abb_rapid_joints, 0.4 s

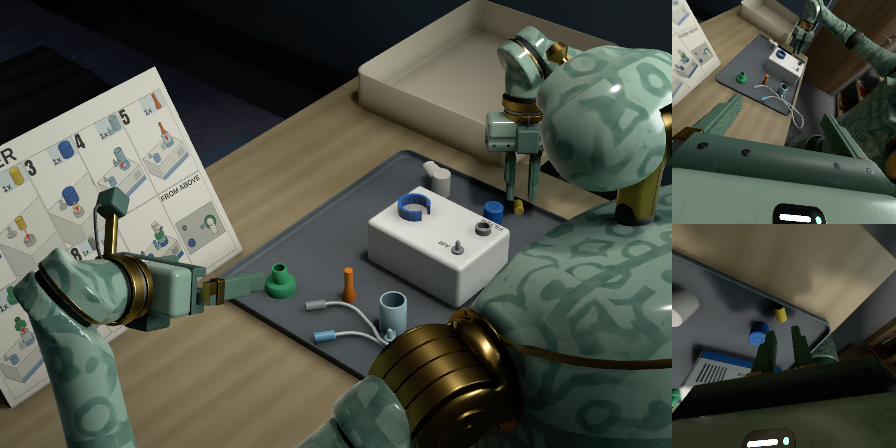R joints 92 36 -73 74 -134 125 24, 589 -236 51, -19 12 -97, -51 -86 0, 22. L joints 24 56 44 119 -99 123 -56, 391 348 283, 35 -82 -46, -85 -48 21, 110. Torso joints 193. Base. Camera -492 667 1053, 70 -38 -61, -49 -87 -2
T_ROB_R: MoveAbsJ [92.0,36.2,-73.3,73.7,-134.5,124.6,24.3], vmax, fine, tool0;
T_ROB_R: g_MoveTo 21.6;
T_ROB_L: MoveAbsJ [23.5,56.3,43.6,119.3,-99.1,122.7,-55.8], vmax, fine, tool0;
T_ROB_L: g_MoveTo 110.0;
Set_torso [192.9];
Set_base [0.0,0.0,0.0];

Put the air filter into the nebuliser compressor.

T_ROB_R: MoveAbsJ [91.4,36.2,-73.1,73.6,-134.6,124.0,24.8], vmax, fine, tool0;
